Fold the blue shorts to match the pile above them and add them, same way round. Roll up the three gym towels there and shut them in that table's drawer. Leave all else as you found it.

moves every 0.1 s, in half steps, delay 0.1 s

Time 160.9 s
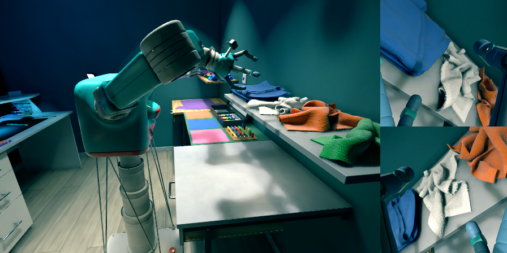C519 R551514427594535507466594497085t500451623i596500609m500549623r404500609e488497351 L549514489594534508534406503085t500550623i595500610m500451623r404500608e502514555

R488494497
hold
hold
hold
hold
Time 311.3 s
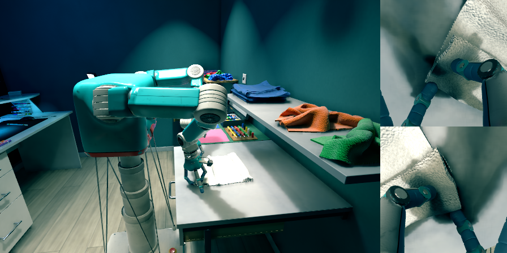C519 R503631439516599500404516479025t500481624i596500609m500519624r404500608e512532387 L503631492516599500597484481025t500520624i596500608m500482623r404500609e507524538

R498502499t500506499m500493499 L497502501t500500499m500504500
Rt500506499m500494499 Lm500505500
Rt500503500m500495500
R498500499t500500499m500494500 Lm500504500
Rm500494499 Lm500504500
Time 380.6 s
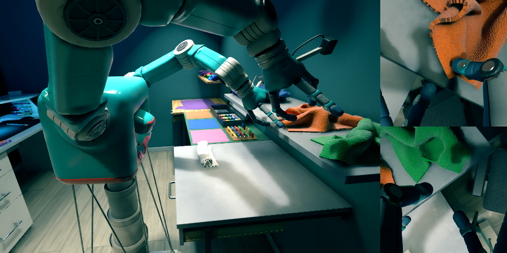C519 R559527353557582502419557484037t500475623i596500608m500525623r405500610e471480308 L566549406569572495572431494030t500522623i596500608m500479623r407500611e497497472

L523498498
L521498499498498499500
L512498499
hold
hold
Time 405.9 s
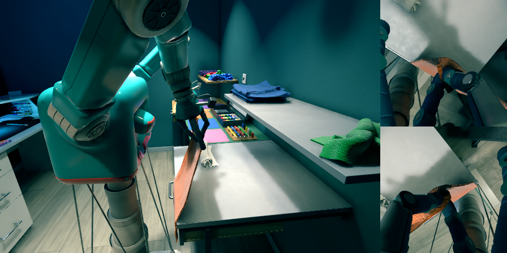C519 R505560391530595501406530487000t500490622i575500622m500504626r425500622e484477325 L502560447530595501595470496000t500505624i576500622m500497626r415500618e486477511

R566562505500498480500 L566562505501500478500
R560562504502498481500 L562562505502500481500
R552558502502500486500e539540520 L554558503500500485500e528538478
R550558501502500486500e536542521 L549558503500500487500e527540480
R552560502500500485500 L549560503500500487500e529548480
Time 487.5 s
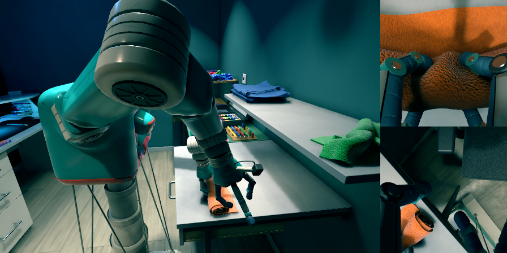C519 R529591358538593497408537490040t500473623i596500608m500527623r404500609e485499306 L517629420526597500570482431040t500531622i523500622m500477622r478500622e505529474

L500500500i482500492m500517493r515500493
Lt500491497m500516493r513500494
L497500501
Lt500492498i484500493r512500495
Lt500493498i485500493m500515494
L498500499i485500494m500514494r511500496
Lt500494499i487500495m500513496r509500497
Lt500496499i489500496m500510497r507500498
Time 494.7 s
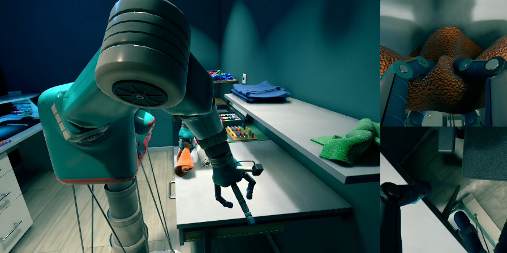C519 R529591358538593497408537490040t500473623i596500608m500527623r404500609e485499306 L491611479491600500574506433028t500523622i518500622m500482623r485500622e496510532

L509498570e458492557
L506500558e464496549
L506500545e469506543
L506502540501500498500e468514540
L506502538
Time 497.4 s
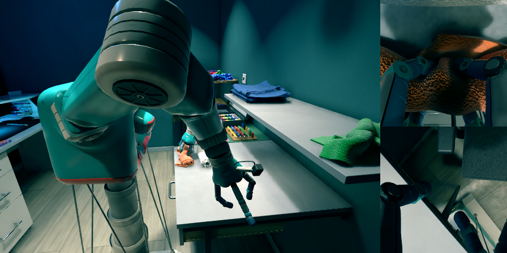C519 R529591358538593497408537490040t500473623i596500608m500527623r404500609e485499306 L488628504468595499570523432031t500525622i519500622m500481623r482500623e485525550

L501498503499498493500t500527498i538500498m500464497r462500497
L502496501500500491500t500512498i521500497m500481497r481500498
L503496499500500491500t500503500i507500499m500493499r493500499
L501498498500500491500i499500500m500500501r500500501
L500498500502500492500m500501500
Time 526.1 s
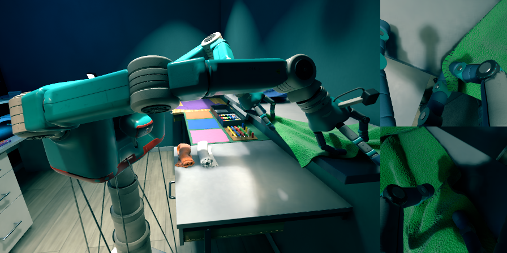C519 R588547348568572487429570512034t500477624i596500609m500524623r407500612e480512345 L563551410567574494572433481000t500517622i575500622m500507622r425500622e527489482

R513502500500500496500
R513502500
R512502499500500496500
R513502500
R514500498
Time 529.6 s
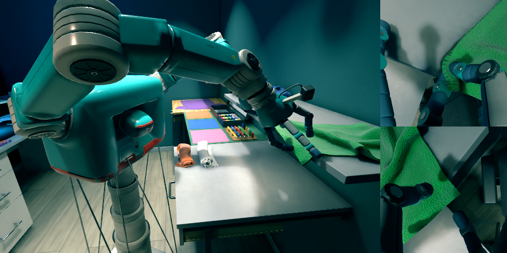C519 R560546354566574491426567507036t500475623i596500609m500525623r407500612e463493324 L564551410567574494572433481000t500517622i575500622m500507622r425500622e527489482

R494506504495494491500t500495500m500504500
R492514507491486481500t500491500m500509500e488494488
R489516508490484478500
R489516510491484481500
R489520510491484481500
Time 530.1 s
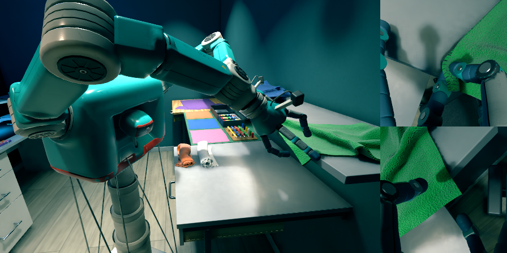C519 R559549355576565493435576496052t500467623i596500609m500532624r407500612e461492322 L563551410567574494572433481000t500517622i575500622m500507622r425500622e527489482

R491518509490484480500
R495516506491486481500
R500514504493488481500
R502514505494488480500
R502514505494488480500
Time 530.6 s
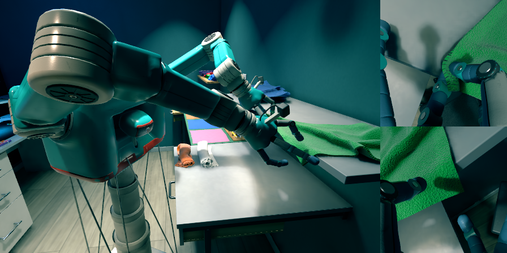C519 R559554357587550499451585482054t500467623i596500609m500534624r407500612e461499316 L563551410567574494572433481000t500517622i575500622m500507622r425500622e527489482

R501516503493490481500
R504512502495490482500
R512506503496494489500
R519500502
R523498502
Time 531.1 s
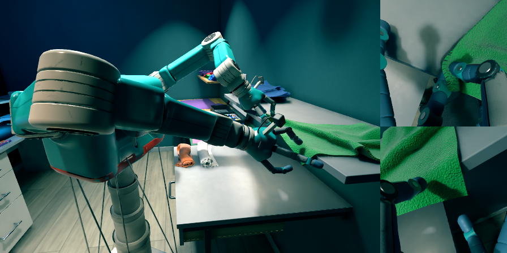C519 R561558358593537504465590474054t500467623i596500609m500534624r407500612e461510312 L563551410567574494572433481000t500517622i575500622m500507622r425500622e527489482

R524498500
R524498500
R522498501
R513498501
hold
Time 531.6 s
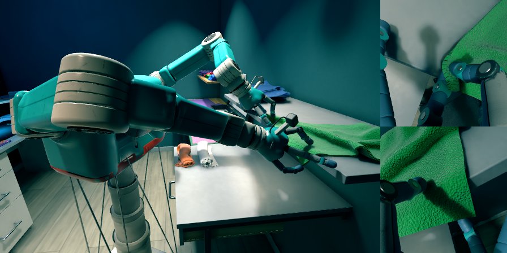C519 R568558358593537504465590474054t500467623i596500609m500534624r407500612e465511315 L564551410567574494572433481000t500517622i575500622m500507622r425500622e527489482

R497496501
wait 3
Rt500506500m500494500
R498494499
R496492498500498500500t500506500m500494500
R496490498t500506500m500494500
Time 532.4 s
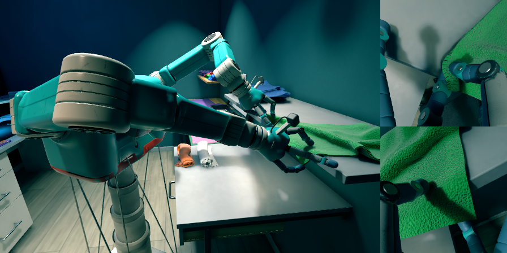C519 R568558358593537504465590474046t500471623i596500609m500530624r407500612e465511316 L563551410567574494572433481000t500517622i575500622m500507622r425500622e527489482

R497492501t500506500m500494500
R497492501t500506500m500494500
R497492501t500506500m500494500
R496492498t500506500m500494500
R492492498t500506500m500494500
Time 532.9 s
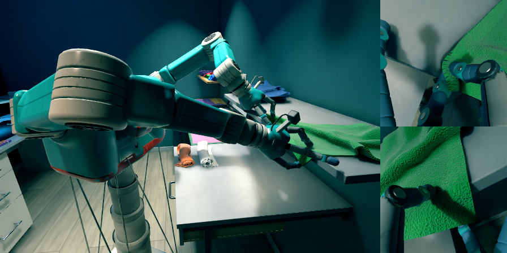C519 R568556358593538505465590474030t500479624i596500609m500522624r407500612e464510315 L564551410567574494572433481000t500517622i575500622m500507622r425500622e527489482

R489490499t500506499m500494499
R487488499t500507499m500494499
R487490499t500507499m500494499
R489490499501500503500t500505500m500495500
R492490498502502505500t500505500m500495500
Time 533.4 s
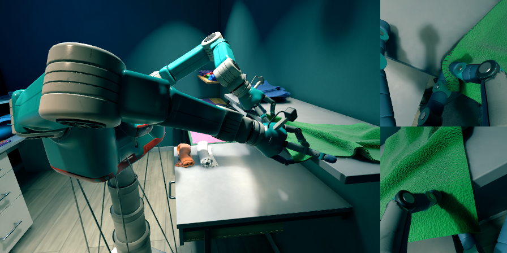C519 R566555357593538505465590474012t500488623i596500609m500514623r407500612e463508314 L563551410567574494572433481000t500517622i575500622m500507622r425500622e527489482

R492490498502504505500t500505500m500495500
R492492498502504505500t500505500m500495500
R492492498502502505500t500505500m500495500
R491492500502502505500t500506499m500494499
Rt500508499m500491501
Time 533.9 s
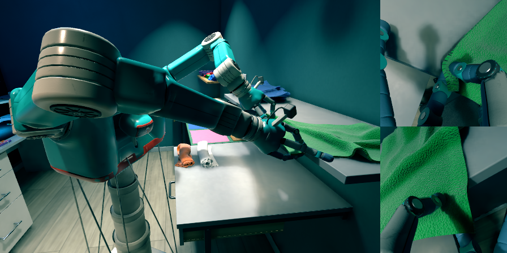C519 R564553356591542504460589477003t500493625i596500609m500509624r407500612e461504315 L563551410567574494572433481000t500517622i575500622m500507622r425500622e527489482

Rt500509495m500486496
R498496499t500522486i496500503m500471479r499500499
Rt500532475i495500504m500457461r501500501
Rt500535471i495500504m500455454r504500503
Ri495500504m500454455r504500503
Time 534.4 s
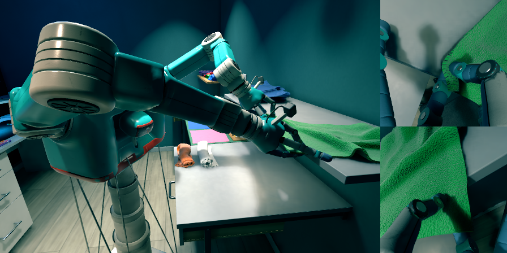C519 R563553356590543503458588478000t500495625i593500611m500509627r408500613e461503315 L563551410567574494572433481000t500517622i575500622m500507622r425500622e527489482

Rt500533472i495500504r505500503
Ri494500504r505500503
Ri494500504r506500504
Ri494500504r506500503
Ri494500503r505500503
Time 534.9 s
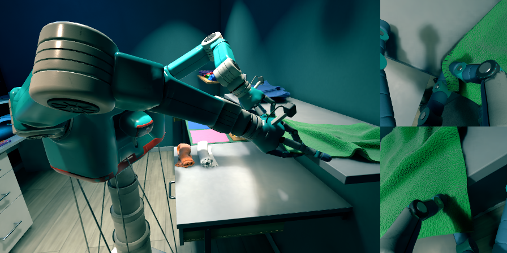C519 R563553356590543503458588478000t500496625i586500617m500509627r415500617e461503315 L563551410567574494572433481000t500517622i575500622m500507622r425500622e527489482

Ri494500503r504500502
R497496501501500503500r504500502 L497496501
R493486501501504512500i495500502 L495488502
R489476499502506523500r503500501 L492480503501498503500
R488470501503508528500 L490478502501496503500
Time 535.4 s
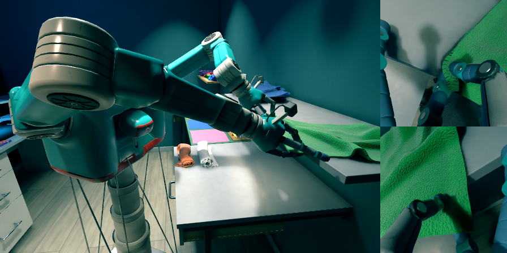C519 R563552356588547503455587479000t500496625i578500621m500509627r422500621e461500316 L563550410567574494572433481000t500517622i575500622m500507622r425500622e526489482

R489470499503508528500r502500501 L490478502501496503500
R488474497503508528500 L490480502
R488472497504510529500 L490478502501498503500
R487472499504510529500 L490478502501496503500
R484472501504508529500 L490476502500496504500
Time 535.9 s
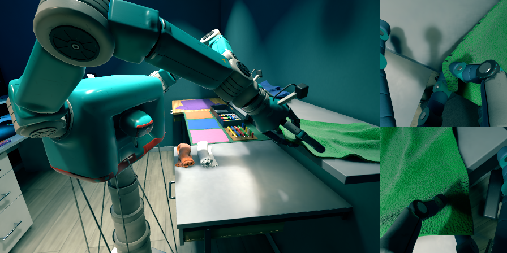C519 R560545356573568498433573485000t500496625i575500622m500509627r425500622e459485327 L561545410565576497574435482000t500517622i575500622m500507622r425500622e525486482

R467470504504508524500e490484507 L476472504500500509500
R448466507502510519500 L459468507499502513500
R437464508501510516500 L450464512500504515500
R437464508504510515500 L451464510500504515500
R439466507504510515500 L454466509500504515500t500474482
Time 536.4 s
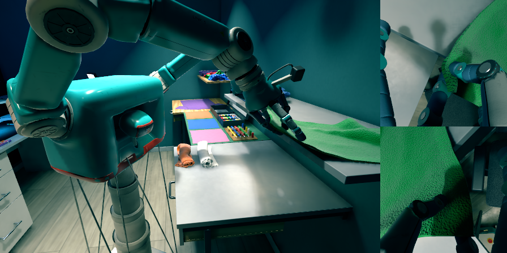C519 R549538357558582496418557494000t500497625i575500622m500509627r425500622e455480328 L553538411558582496580443482000t500517622i575500622m500507622r425500622e523483485

R439466507503510517500e469472501 L454466509501504516500
R438464509503510517500e470472503 L452464508500502518500
R437466508501510516500e471476500 L451464510499502517500
R436474510502510514500e469478496 L449472509500504513500
R435480512503510512500e467478496 L448480511503506512500
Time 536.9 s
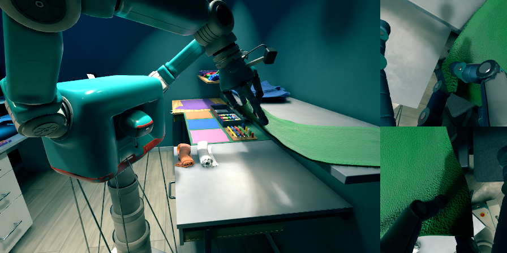C519 R532529360544589494411545503000t500497624i575500622m500509627r425500622e447473327 L540529413545589494587455479000t500517622i575500622m500507622r425500622e520479489

R433482511501508512500t500532473e468480494 L448482513503506512500
R433482511501508512500e466482493 L448482513502508510500
R432482513502508510500e467484496 L448484511502508510500
R432484513502508510500e467486496 L448484511504506511500
R435484512501508512500e467486496 L447482510504506511500
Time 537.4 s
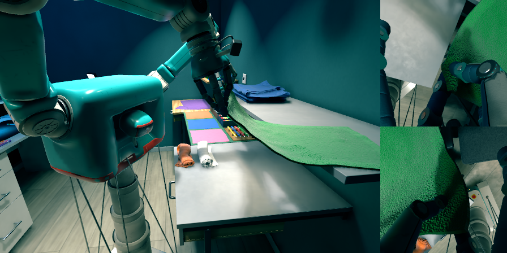C519 R514525363534594493407535511000t500497624i575500622m500510627r425500622e437467326 L526525416534594493589465472000t500517622i575500622m500507622r424500621e518476492

R435482512501508512500e469488496 L446482512503506512500
R434482513501508512500e467488496 L448484513503506512500
R432484513502508510500e467488496 L448484511502506510500
R435488512502508510500e468490494 L448486511503506508500
R439492511503506508500e470494493 L448492511503506508500
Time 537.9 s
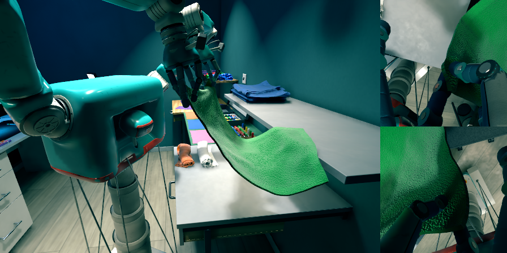C519 R497521367524597493405525518000t500497624i575500622m500510627r425500622e428464325 L511521419524597493590475465000t500517622i575500622m500507622r424500621e515473493

R441494512503506508500e472496494 L451494510503504508500
R441494512503506508500e477502487 L451494510503504508500
R441494512501506507500e484508482 L448494511503504508500
R442494510501506507500 L449494509503504508500
R441494512503504508500e487510481 L451494510503504508500
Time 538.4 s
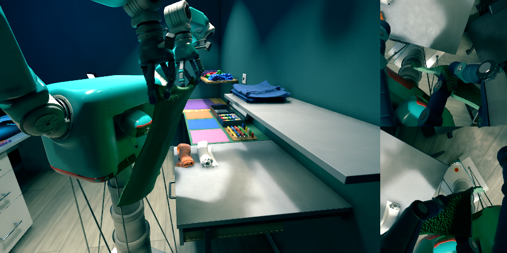C519 R480520371517598495404518523000t500497624i575500622m500510627r425500622e421463322 L497519422517598494590482460000t500517622i575500622m500507622r424500621e513471493

R441494512503504508500e486510482 L451494510503504508500
R442494510503506508500e484508486 L449494509503504508500
R441494512501506507500e490510484 L449496509503506508500
R441494512501506507500 L448494511504506506500
R446496512503506508500 L454494509504504506500
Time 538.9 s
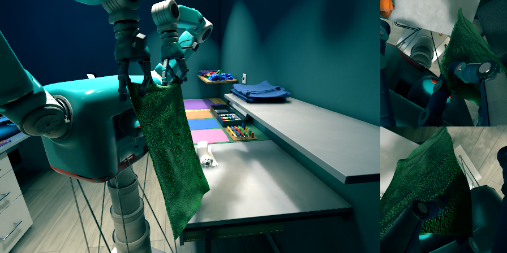C519 R464518374510599496404510527000t500497624i575500622m500510627r425500622e417465317 L484518424510599496589490456000t500517622i575500622m500507622r424500621e510469492

R465496508e494504493 L471496506
hold
hold
hold
hold
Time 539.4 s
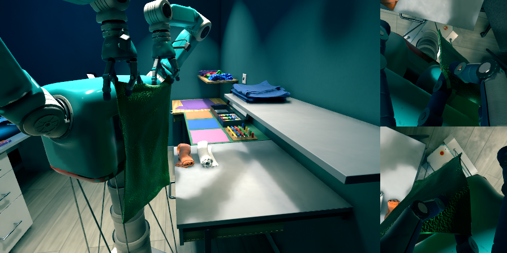C519 R457518376506600498405507530000t500497624i575500622m500510627r425500622e415466316 L478518426507600497588493454000t500517622i575500622m500507622r424500621e509467491

hold
B500500506
B500500519
B500500536
B500501550
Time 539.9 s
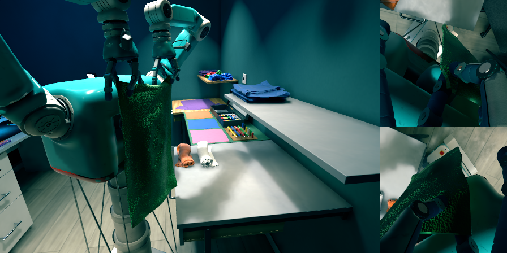C519 R458518376506600498404506528000t500497624i575500622m500510627r425500622e418466316 L478518427507600498589493456000t500517622i575500622m500507622r424500621e508467492

B500502560
L504500502 B500503568
R502498501 B500504571
B500506569
B500508565
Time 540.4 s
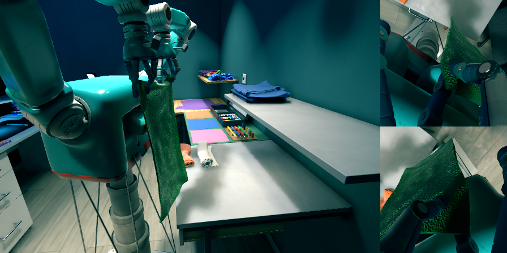C519 R469518384506600499400507506000t500498624i575500622m500510627r425500622e443466316 L477518438507600499597493476000t500517622i575500622m500507622r424500621e492467508

B500510557
B500511545
B499513529
B498514512
R495498496 L497498496
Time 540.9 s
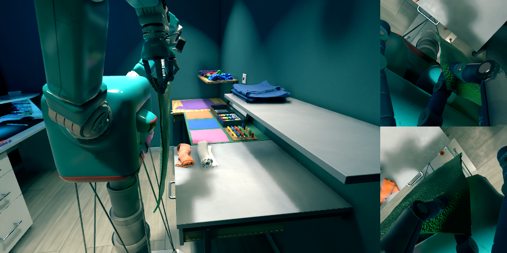C519 R478518392506600500401506488000t500498624i575500622m500510627r425500622e465466320 L475518446507600500600493495000t500516622i575500622m500507622r424500621e476467518

hold
hold
hold
hold
hold
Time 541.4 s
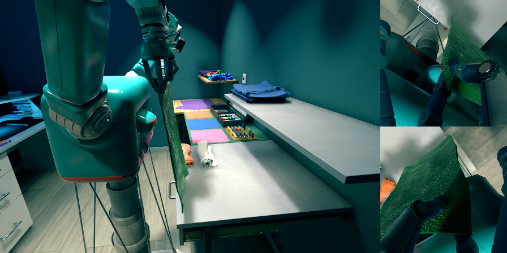C519 R477518392507600500401507487000t500498624i575500622m500510627r425500622e465466320 L475518446507600501600493496000t500516622i575500622m500507622r424500621e476467518

hold
hold
hold
B500500500
hold
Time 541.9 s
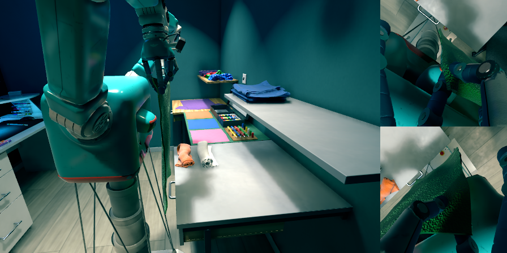C519 R477518392507600500401507487000t500498624i575500622m500510627r425500622e465466320 L475518446507600501600493496000t500516622i575500622m500507622r424500621e476467518

hold
hold
hold
hold
hold
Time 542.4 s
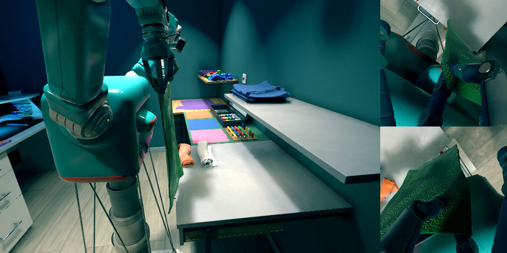C519 R477518392507600500401507487000t500498624i575500622m500510627r425500622e465466320 L475518446507600501600493496000t500516622i575500622m500507622r424500621e476467518

hold
hold
hold
hold
hold
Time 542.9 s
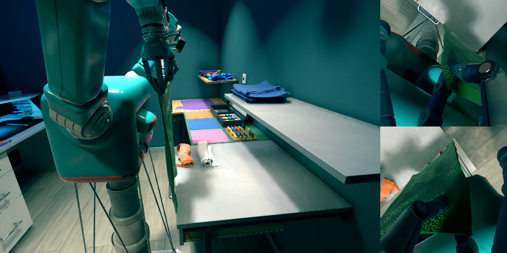C519 R477518392507600500401507487000t500498624i575500622m500510627r425500622e465466320 L475518446507600501600493496000t500516622i575500622m500507622r424500621e476467518

hold
hold
hold
hold
hold
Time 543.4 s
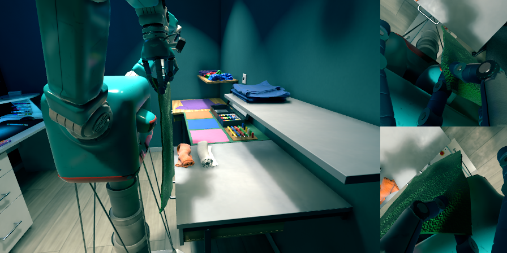C519 R477518392507600500401507487000t500498624i575500622m500510627r425500622e465466320 L475518446507600501600493496000t500516622i575500622m500507622r424500621e476467518

hold
hold
hold
hold
hold
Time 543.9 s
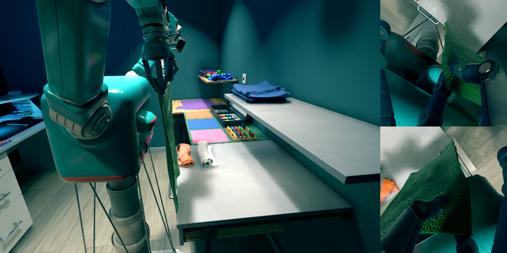C519 R477518392507600500401507487000t500498624i575500622m500510627r425500622e465466320 L475518446507600501600493496000t500516622i575500622m500507622r424500621e476467518

hold
hold
hold
hold
hold
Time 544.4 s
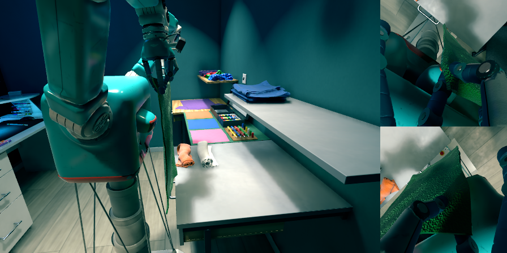C519 R477518392507600500401507487000t500498624i575500622m500510627r425500622e465466320 L475518446507600501600493496000t500516622i575500622m500507622r424500621e476467518

hold
hold
hold
hold
hold
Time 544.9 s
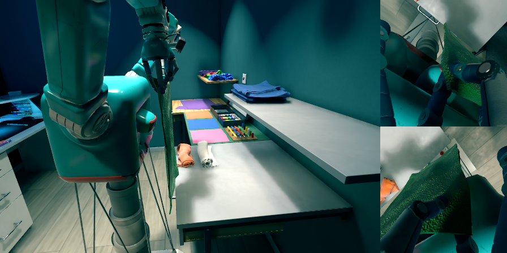C519 R477518392507600500401507487000t500498624i575500622m500510627r425500622e465466320 L475518446507600501600493496000t500516622i575500622m500507622r424500621e476467518

hold
hold
hold
hold
hold
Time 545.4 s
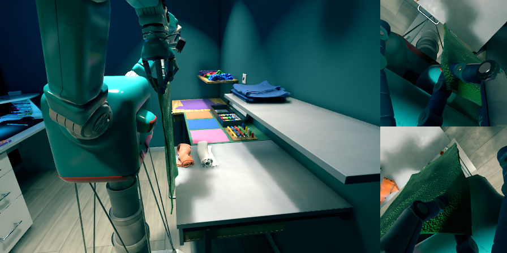C519 R477518392507600500401507487000t500498624i575500622m500510627r425500622e465466320 L475518446507600501600493496000t500516622i575500622m500507622r424500621e476467518

hold
hold
hold
hold
hold
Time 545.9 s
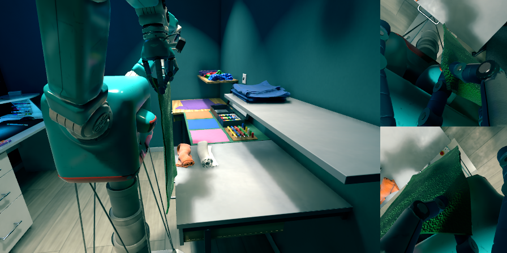C519 R477518392507600500401507487000t500498624i575500622m500510627r425500622e465466320 L475518446507600501600493496000t500516622i575500622m500507622r424500621e476467518

hold
hold
hold
hold
hold
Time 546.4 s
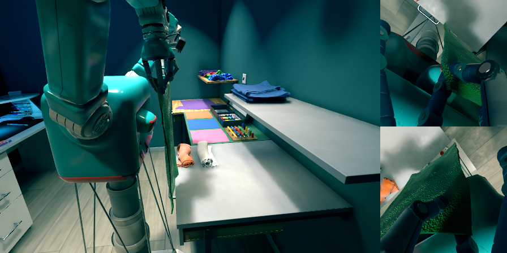C519 R477518392507600500401507487000t500498624i575500622m500510627r425500622e465466320 L475518446507600501600493496000t500516622i575500622m500507622r424500621e476467518

R492500498 L491500500499500502500
R486502498499500502500 L485502500
R483504499500500504500 L483504499501500503500
R485504500 L483504499500500504500
R486504498498498504500 L485504500500498504500
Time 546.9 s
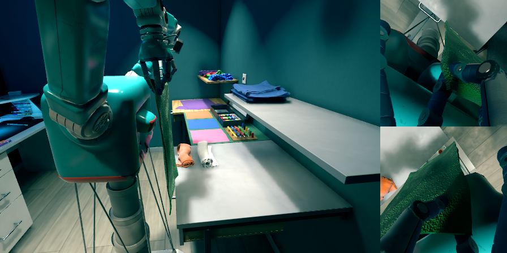C519 R475519392505600500401505487000t500498624i575500622m500510627r425500622e465466320 L472519446506600500600494496000t500516622i575500622m500507622r424500621e475467518

R486502498 L484504501500498504500
R484502497500500504500 L482504500
R484508497 L485508500501500503500
R490530498 L489528499501500503500
R496550500e510502502 L495550502
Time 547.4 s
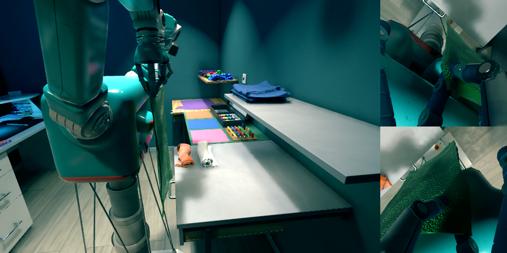C519 R471521391502600500401502486000t500498624i575500622m500510627r425500622e465467319 L468521445502600500600498496000t500516622i575500622m500507622r424500621e476467518

R500560500e513502506 L499560502
R498562499e516506508 L499564502
R498562499e520506509 L497564501500500500500
R503560499e523506513 L504558502
R529546500501498494500e524506511 L530546503501500494500
